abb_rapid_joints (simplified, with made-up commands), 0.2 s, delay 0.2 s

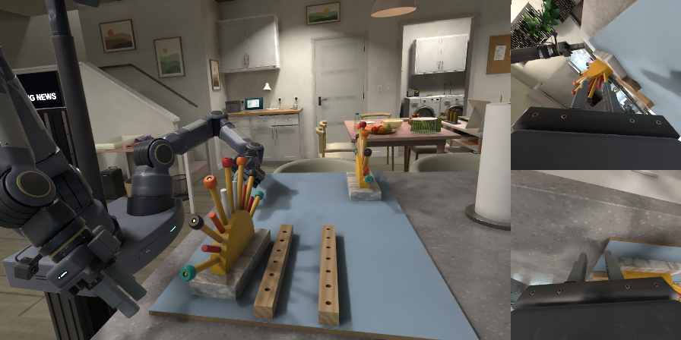R joints 35 2 -11 128 43 28 -104, 358 -382 53, 55 17 -82, -31 95 -1, 31. L joints 65 60 68 116 8 39 -61, 406 73 100, 6 -98 -19, 72 17 -67, 25. Torso joints 530. Base. Camera 669 -749 361, -25 94 -25, 97 24 -7
T_ROB_R: MoveAbsJ [35.4,1.6,-11.0,127.5,42.7,28.2,-104.4], v10, fine, tool0;
T_ROB_R: g_MoveTo 30.5;
T_ROB_L: MoveAbsJ [64.6,59.9,67.9,116.2,8.5,39.4,-60.6], v10, fine, tool0;
T_ROB_L: g_MoveTo 24.7;
Set_torso [529.8];
Set_base [0.0,0.0,0.0];

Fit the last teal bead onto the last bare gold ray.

T_ROB_R: MoveAbsJ [35.4,1.8,-10.9,127.6,43.1,28.0,-104.8], v10, fine, tool0;
T_ROB_L: MoveAbsJ [64.9,59.8,67.9,116.4,8.5,39.5,-60.7], v10, fine, tool0;
Set_base [0.0,-0.1,0.0];
